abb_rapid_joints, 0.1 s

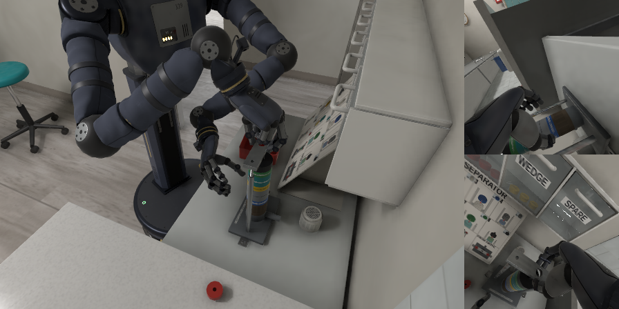R joints 56 26 -38 105 44 -95 25, 578 -108 275, 0 0 -100, 92 38 0, 25, tips 15 27 124, 23 67 125, 7 67 125, -10 42 56, -22 42 51. L joints 67 1 -117 96 -16 -76 32, 504 -126 101, 91 22 -34, -23 97 0, 64, tips 15 -7 124, 21 -87 125, 4 -87 125, -13 -87 122, -27 -89 109. Torso joints 683. Camera 865 -474 661, -53 51 -68, 69 72 0
T_ROB_R: MoveAbsJ [56.0,25.6,-38.0,104.7,43.9,-95.4,25.3], vmax, fine, tool0;
T_ROB_R: g_MoveTo 25.3;
T_ROB_R: Set_thumb [14.7,26.5,124.1];
T_ROB_R: Set_index [23.5,66.7,125.3];
T_ROB_R: Set_middle [6.8,66.9,125.4];
T_ROB_R: Set_ring [-10.0,42.4,56.0];
T_ROB_R: Set_little [-21.9,41.6,51.4];
T_ROB_L: MoveAbsJ [67.5,0.7,-117.1,96.4,-16.0,-76.4,32.1], vmax, fine, tool0;
T_ROB_L: g_MoveTo 64.2;
T_ROB_L: Set_thumb [15.2,-7.5,124.3];
T_ROB_L: Set_index [20.9,-86.5,125.2];
T_ROB_L: Set_middle [4.1,-86.9,125.3];
T_ROB_L: Set_ring [-12.5,-87.3,121.5];
T_ROB_L: Set_little [-27.3,-89.1,109.0];
Set_torso [682.8];

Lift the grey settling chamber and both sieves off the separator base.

T_ROB_R: MoveAbsJ [55.7,27.3,-36.8,104.4,45.1,-94.8,23.7], vmax, fine, tool0;
T_ROB_R: g_MoveTo 10.6;
T_ROB_R: Set_thumb [15.8,40.6,120.3];
T_ROB_R: Set_index [22.6,59.6,123.8];
T_ROB_R: Set_middle [6.4,59.8,123.1];
T_ROB_R: Set_ring [-10.2,42.6,55.9];
T_ROB_R: Set_little [-21.4,41.2,51.8];
T_ROB_L: MoveAbsJ [67.9,1.3,-116.7,95.3,-15.8,-74.5,32.2], vmax, fine, tool0;
T_ROB_L: g_MoveTo 64.3;
T_ROB_L: Set_thumb [15.3,-7.6,124.2];
T_ROB_L: Set_index [20.9,-86.2,125.2];
T_ROB_L: Set_middle [4.1,-87.6,125.2];
T_ROB_L: Set_ring [-12.6,-88.0,121.6];
T_ROB_L: Set_little [-27.8,-90.0,108.6];
